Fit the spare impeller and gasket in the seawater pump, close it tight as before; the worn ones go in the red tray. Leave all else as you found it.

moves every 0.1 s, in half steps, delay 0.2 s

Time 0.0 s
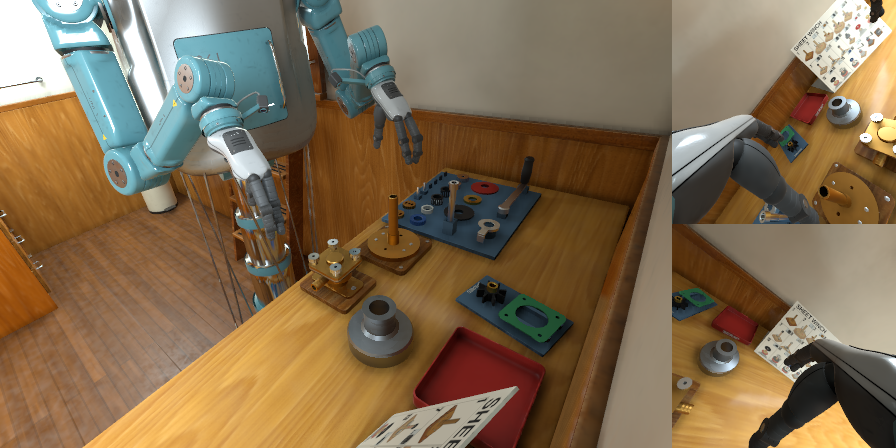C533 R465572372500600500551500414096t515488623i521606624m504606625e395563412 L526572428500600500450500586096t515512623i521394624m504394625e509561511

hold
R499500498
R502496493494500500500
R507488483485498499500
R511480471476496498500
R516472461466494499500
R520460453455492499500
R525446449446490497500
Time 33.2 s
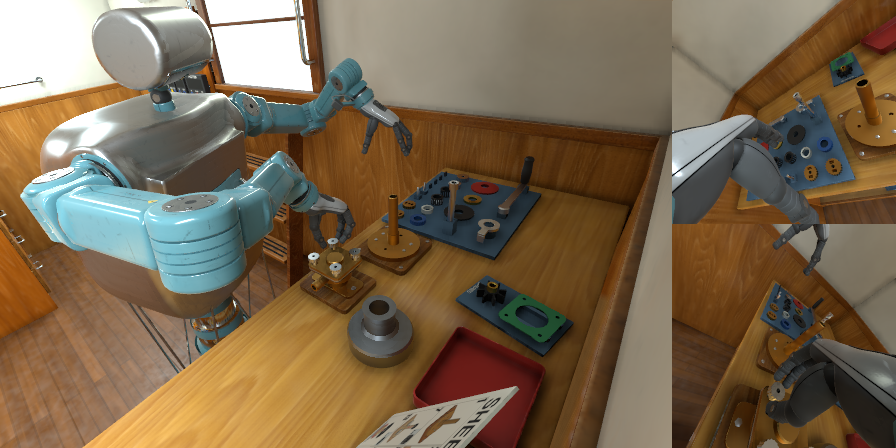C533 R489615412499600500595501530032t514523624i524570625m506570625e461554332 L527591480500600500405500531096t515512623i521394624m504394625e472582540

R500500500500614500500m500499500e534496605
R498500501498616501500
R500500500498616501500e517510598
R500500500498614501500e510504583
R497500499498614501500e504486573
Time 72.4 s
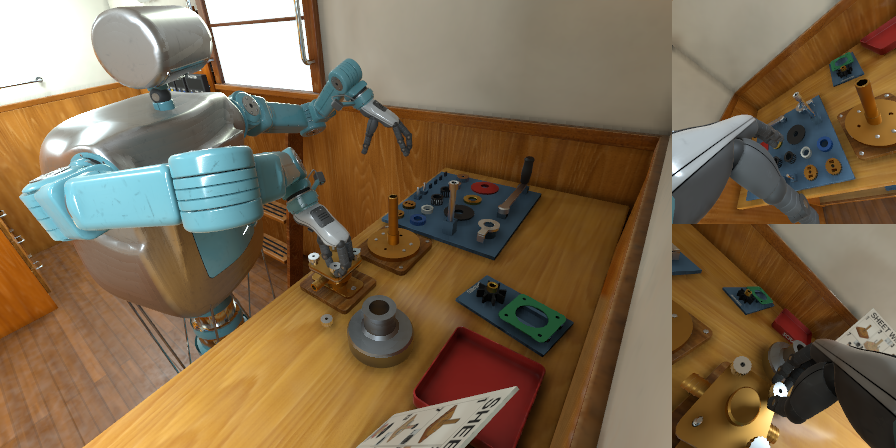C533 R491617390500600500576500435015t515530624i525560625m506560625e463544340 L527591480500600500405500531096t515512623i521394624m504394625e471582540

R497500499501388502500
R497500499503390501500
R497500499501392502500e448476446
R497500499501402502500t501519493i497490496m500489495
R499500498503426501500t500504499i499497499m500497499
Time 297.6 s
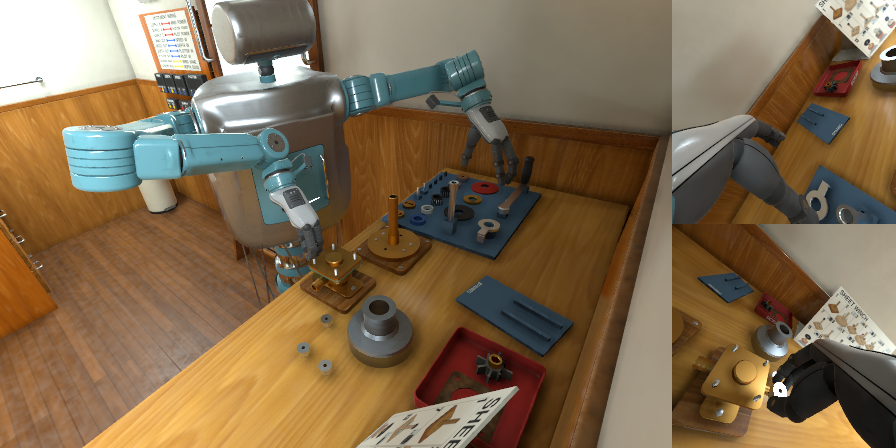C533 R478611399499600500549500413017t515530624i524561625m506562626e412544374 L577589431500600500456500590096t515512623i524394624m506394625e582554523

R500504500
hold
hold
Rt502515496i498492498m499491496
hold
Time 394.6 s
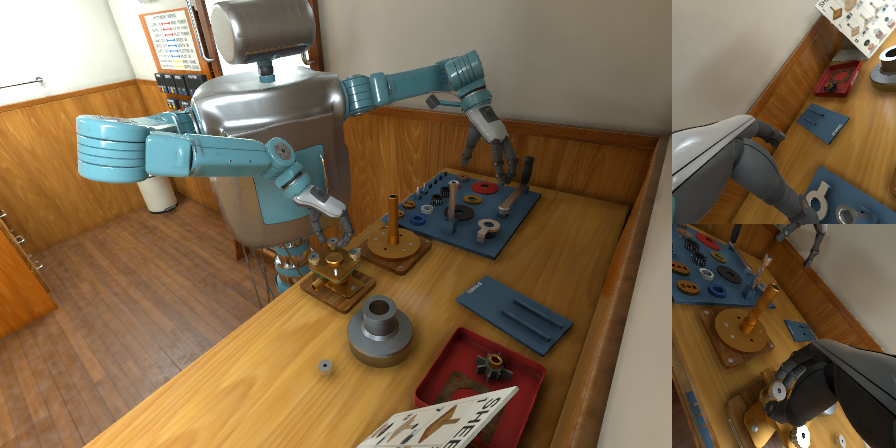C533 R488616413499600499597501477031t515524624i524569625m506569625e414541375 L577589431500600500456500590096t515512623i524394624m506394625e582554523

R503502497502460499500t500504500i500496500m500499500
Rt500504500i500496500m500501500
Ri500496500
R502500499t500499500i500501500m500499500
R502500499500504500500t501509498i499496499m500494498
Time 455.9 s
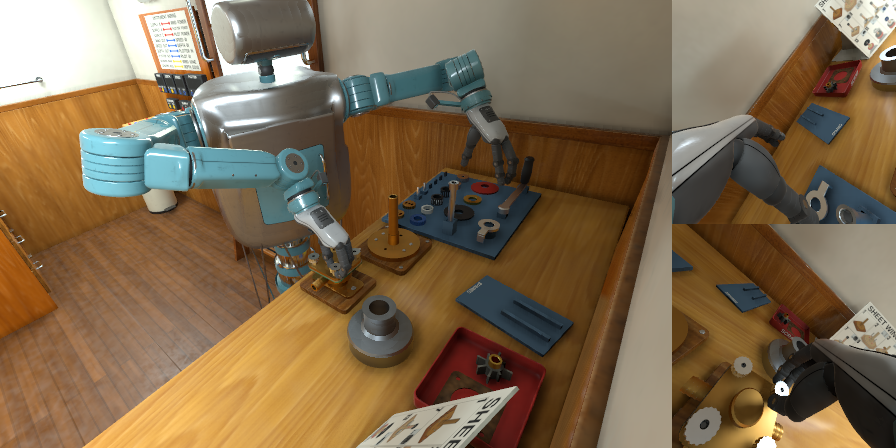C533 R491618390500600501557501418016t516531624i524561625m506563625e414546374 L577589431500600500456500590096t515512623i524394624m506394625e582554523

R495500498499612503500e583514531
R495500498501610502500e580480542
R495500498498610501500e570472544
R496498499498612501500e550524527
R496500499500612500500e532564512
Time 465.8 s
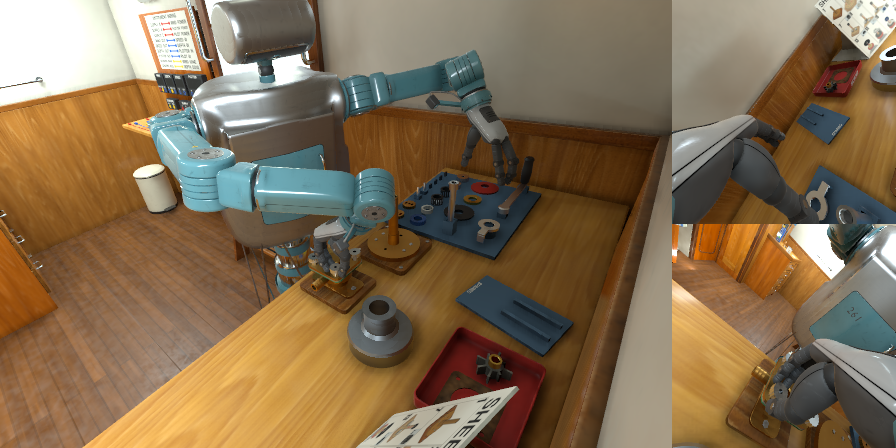C533 R490618390500600500430500572022t515525624i524562626m507562625e442560384 L577589431500600500456500590096t515512623i524394624m506394625e582554523

Rt502526492i498489495m499489494
Rt503532488i497485494m499485493
Rt502522493i498489496m500489495
Rt501520494i498490497m500490496
hold
R501500502500528500500
R501500502500570500500
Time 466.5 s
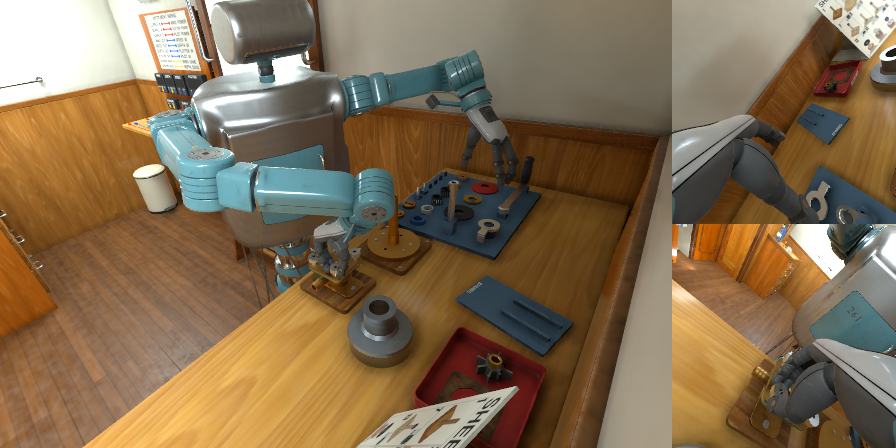C533 R490618390500600500430500572017t516528624i524559625m507561625e442560384 L577589431500600500456500590096t515512623i524394624m506394625e582554523

R500500500502572499500
R500500500502538499500t504522493i498490496m499489495
Rt508525491i498489495m499487493
R503500501t509528490i498488495m499485493
Rt509529489i497488495
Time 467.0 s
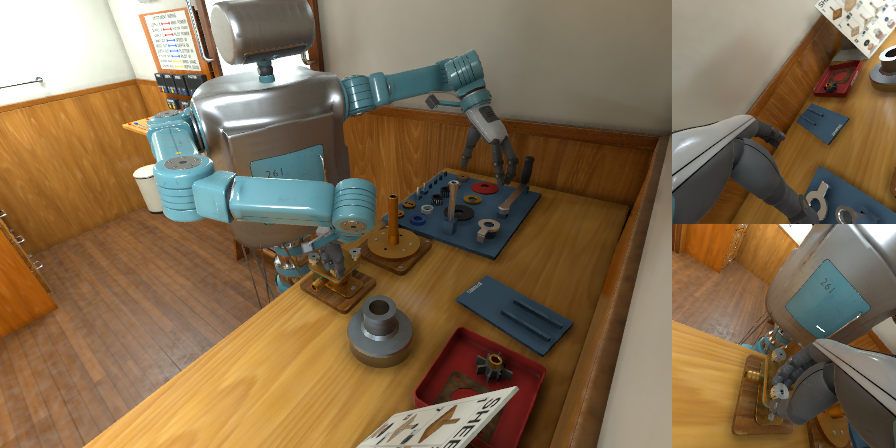C533 R490618390500600500464500593016t510529624i524558625m507561625e434561379 L577589431500600500456500590096t515512623i524394624m506394625e582554523

Rm498485493
R503500501500524500500
R503500501499562498500t510529489
R503500501499562498500
R503498501500534500500
Rt513529488
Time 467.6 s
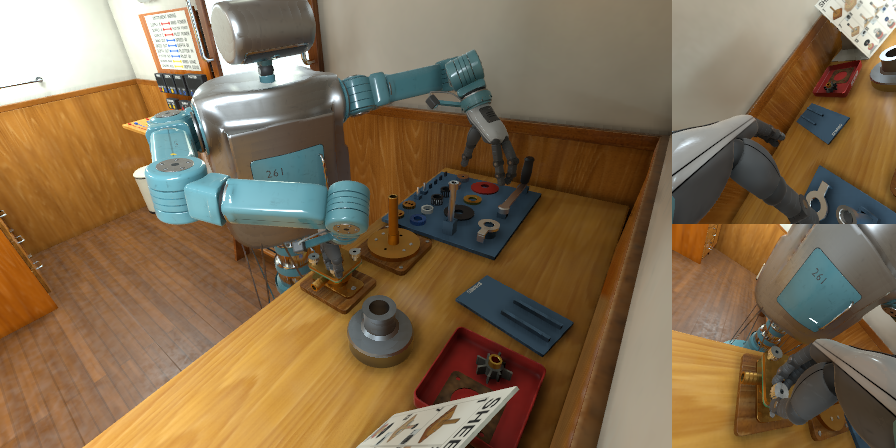C533 R490618390501600500490501599015t510529623i524558625m506561625e427561376 L577589431500600500456500590096t515512623i524394624m506394625e582554523

hold
R502500499
R502500499500526500500
R502500499500562500500t515529488i497487494
R502498499499564498500
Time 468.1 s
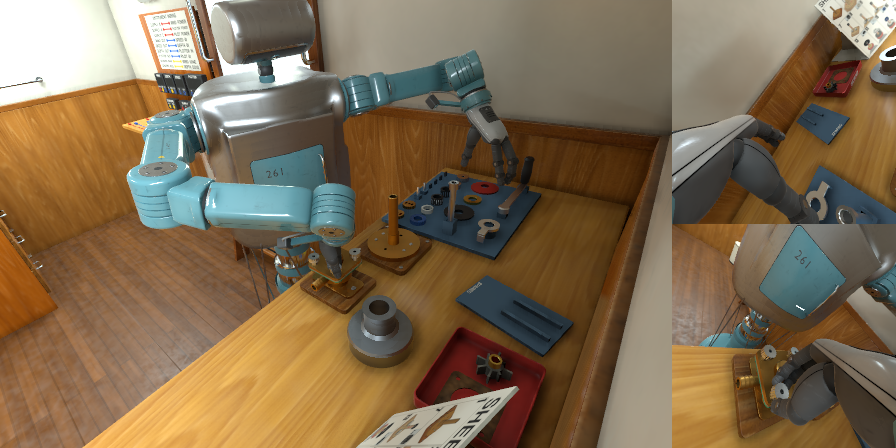C533 R490618390500600500499500600015t509530623i524558625m506561625e424561375 L577589431500600500456500590096t515512623i524394624m506394625e582554523

R502498499499534498500
R498500501t517528488i497484493
hold
hold
R496500499500518500500t518529488
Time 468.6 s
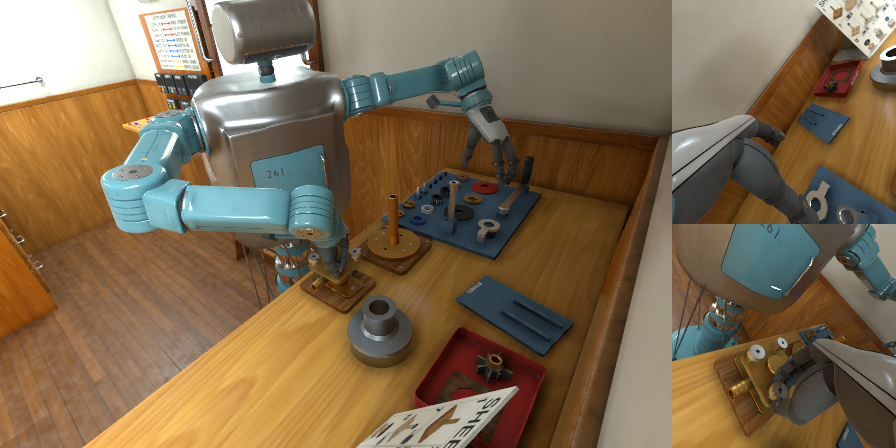C533 R491618390501600499532500595014t509530623i525559625m506559624e417561373 L577589431500600500456500590096t515512623i524394624m506394625e582554523

R496500499500544500500
R494498500501544502500
R494498502501524502500t519529488i495483493m500490495
hold
R496500501500502500500
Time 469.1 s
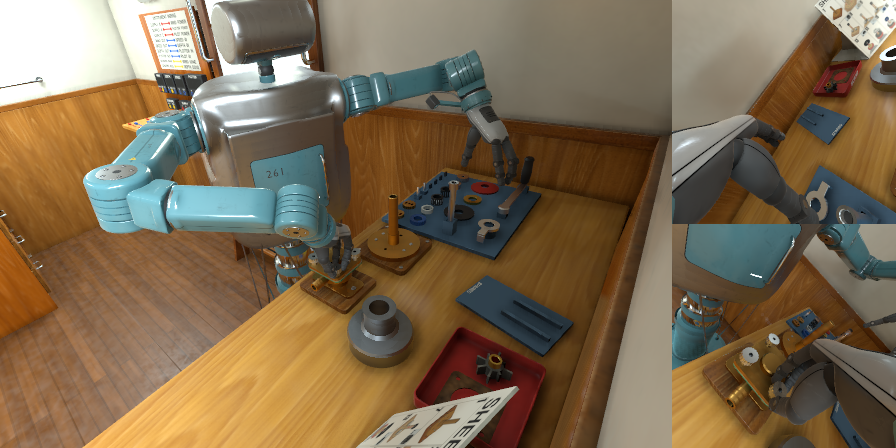C533 R491618390500600500554500584014t513530623i526559625m506559624e411560372 L577589431500600500456500590096t515512623i524394624m506394625e582554523

hold
Rt514528489
Rt507514496i497492497m500494497
Rt500499500i500501500m500499500
Rm500501500
Rt501499500i500502500m500501500
Rt501499500i500502500m500502500
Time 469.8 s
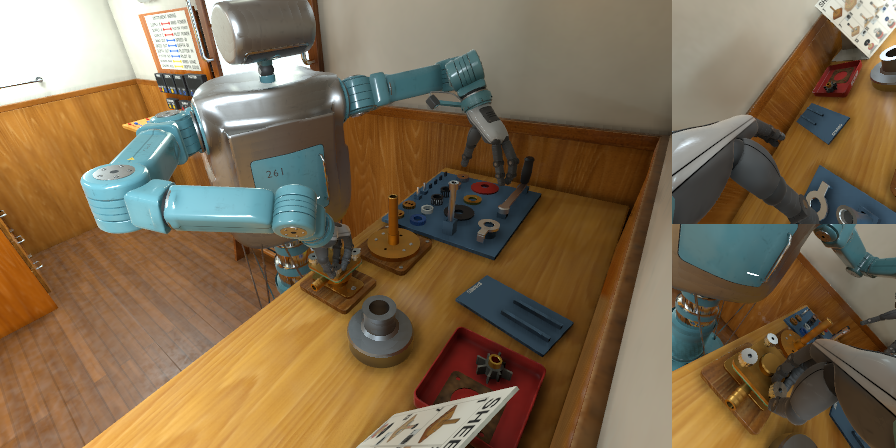C533 R491618390501600500555500584018t512528624i526561625m506560625e410560372 L577589431500600500456500590096t515512623i524394624m506394625e582554523

Rt501498500i500503500m500503500
Rt502493500i500510500m500510500
Rt502494500i499512500m500510500
Rt502498500i498513500m500507500
Ri498512501m500501500
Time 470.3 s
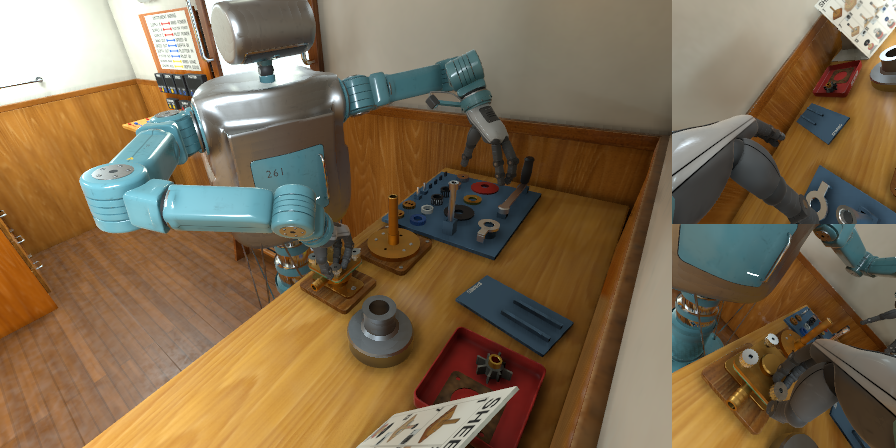C533 R490618390500600500555500583031t514522624i525565624m506570625e410559372 L577589431500600500456500590096t515512623i524394624m506394625e582554523

Ri499511501
Rt500501501i500509502
hold
Ri501508502
R499504504
R499498504
R499490504i502508502
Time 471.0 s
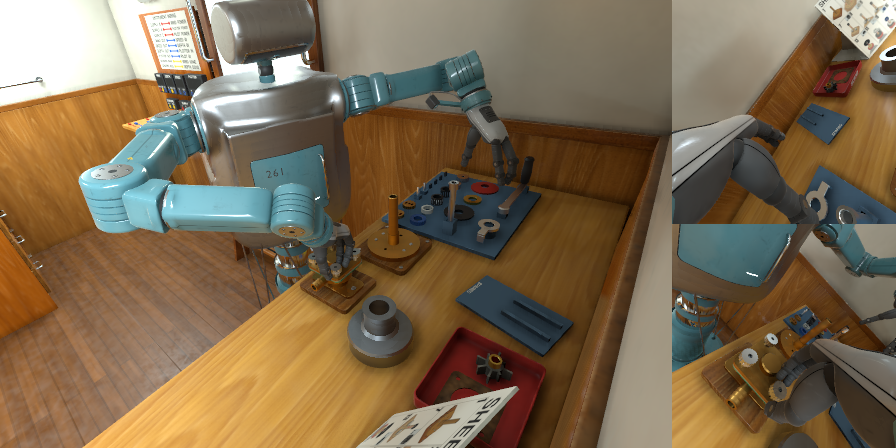C533 R490617389500600500555500583033t515523625i522571625m506571625e410559372 L577589431500600500456500590096t515512623i524394624m506394625e582554523

R499478504
R499468504i502505501
R504470505500484500500i501496499
R510482511500458500500i500493499
R517492518500442500500
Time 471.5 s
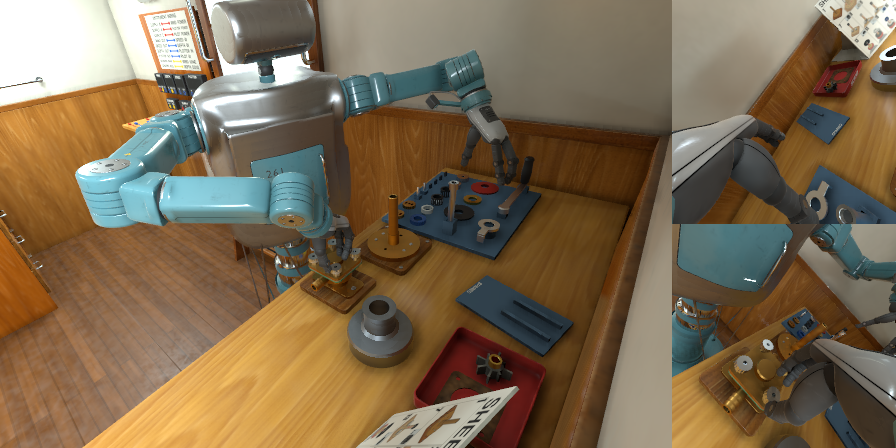C533 R490612390500600500554500584037t515523625i524578627m506571625e410557372 L577589431500600500456500590096t515512623i524394624m506394625e582554523

R518494521500438500500
R521496524498428501500
R524498528498412501500i500499500
R528504531500404500500
R526508531500406500500
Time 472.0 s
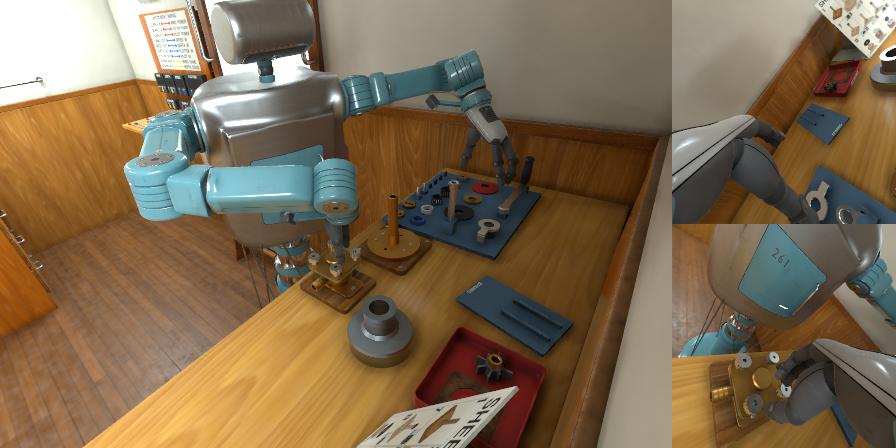C533 R496610396501600500489501599034t515523625i524572626m506571625e432558378 L577589431500600500456500590096t515512623i524394624m506394625e582554523

R519518525498424501500
R514528516498448501500
R507532508500472500500
R503526503500488500500t500502500i500498500
R500516500t500506500i500494500m500496501
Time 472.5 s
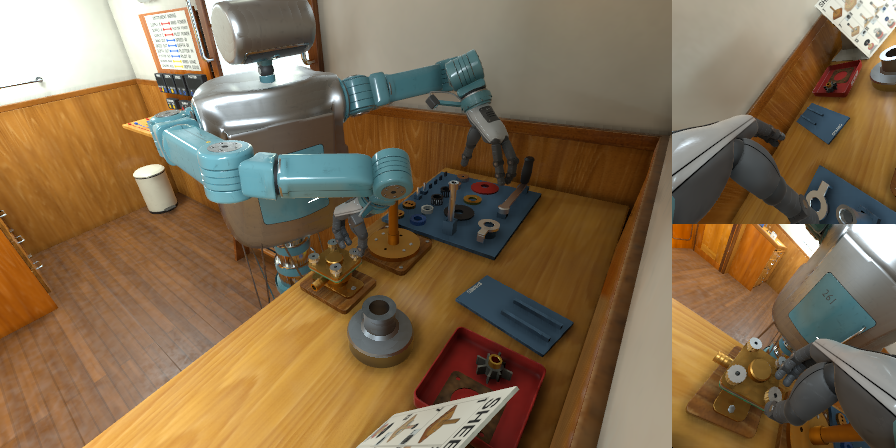C533 R500615402500600500435500576033t515523625i524571626m506571625e450560390 L577589431500600500456500590096t515512623i524394624m506394625e582554523

Ri500494500
R500502500t500506500i500493500m500495500
Rt500500499i500493500m500494500
Ri500493499m500494499
Ri500493500m500494500
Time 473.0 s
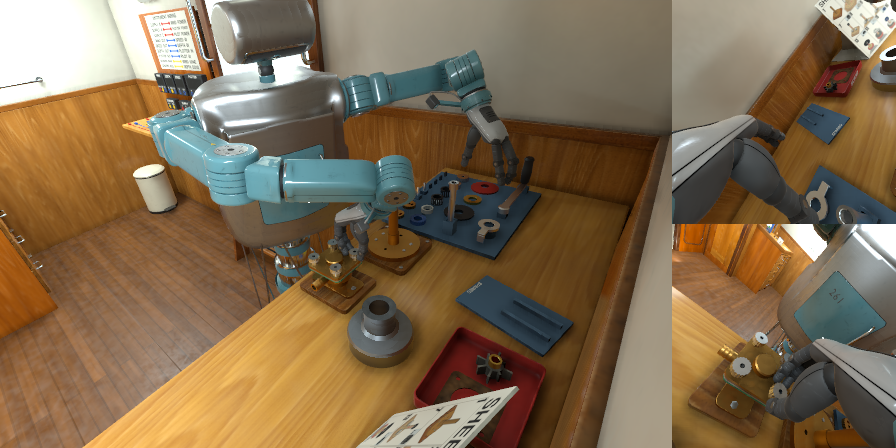C533 R500618402500600500434500575022t515527625i524562626m506565626e451561390 L577589431500600500456500590096t515512623i524394624m506394625e582554523

Ri500499500m500495500
Ri499498499m500500499
Rt501514497i498493497m500495497
Rt502525493i497487495m499490495
Rt502523493
Rt502523493i498487495m500489495
Rt503522493
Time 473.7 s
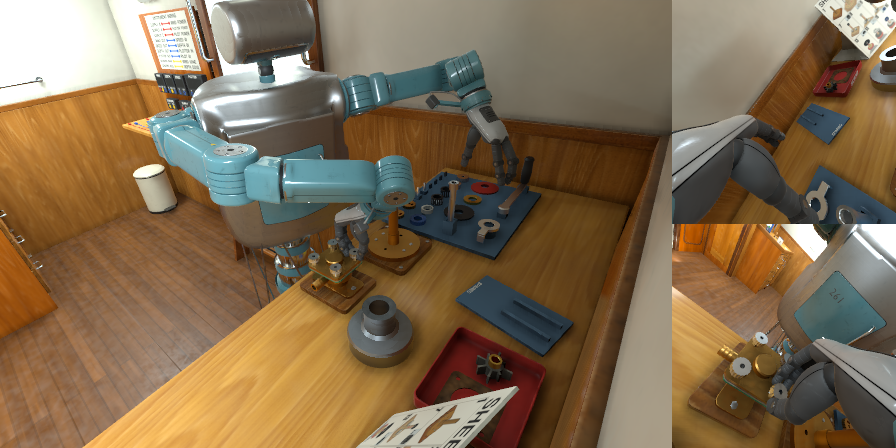C533 R500618402500600500434500575016t515528624i524558625m506560625e451561390 L577589431500600500456500590096t515512623i524394624m506394625e582554523

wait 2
R500500500500506500500
R500500500500528500500
R500500500500552500500
R502500499500566500500t503524492m498488495e452496466
R503498501500564500500t504527490i496487495m498486494
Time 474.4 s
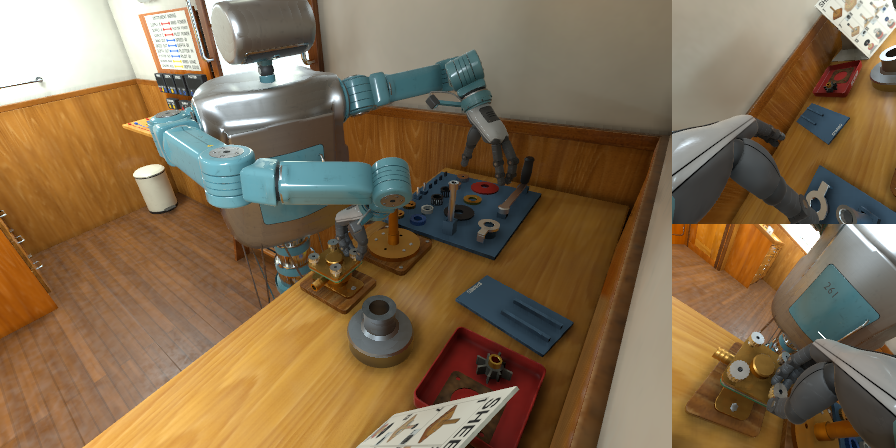C533 R500618402500600500450500587016t514528624i525557625m507561625e447562387 L577589431500600500456500590096t515512623i524394624m506394625e582554523

R503498501500540500500t506529489i496486495m498484493
R504498501502516499500t509530488i496486494m499483492
hold
hold
R505498502499528498500
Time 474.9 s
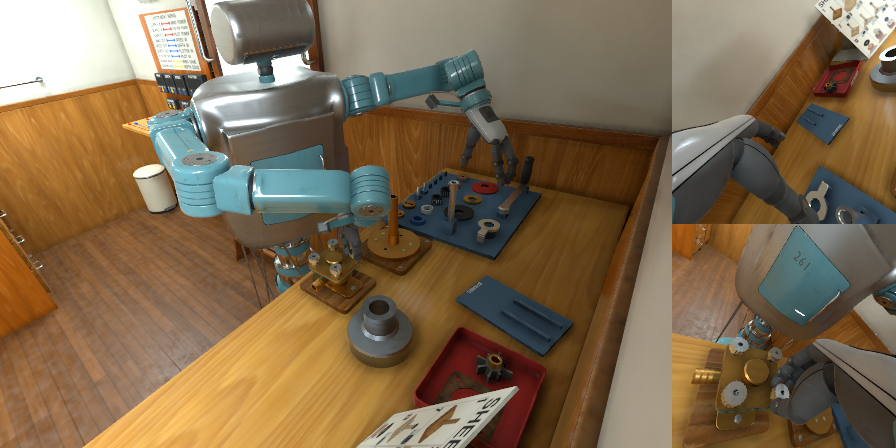C533 R500618402500600500478500598014t510530623i524556625m504562625e440561382 L577589431500600500456500590096t515512623i524394624m506394625e582554523

R505498502499552498500
R505498502499540498500
Rt512529489
R506498500500504500500
hold
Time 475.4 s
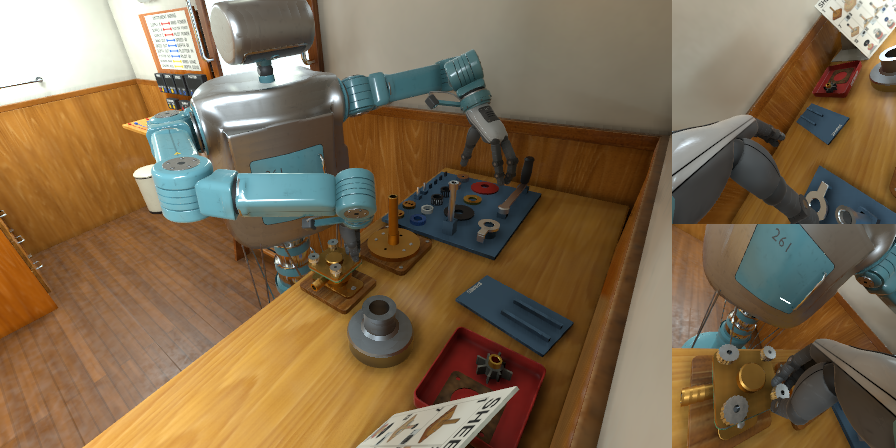C533 R500618402500600500502500600014t510530623i524556625m504562625e434561379 L576589431500600500456500590096t515512623i524394624m506394625e582554523

Rt512530488i496484493
R504500501499506498500
R504500501499530498500
R504498501499550498500t513530488
R504498499500538500500
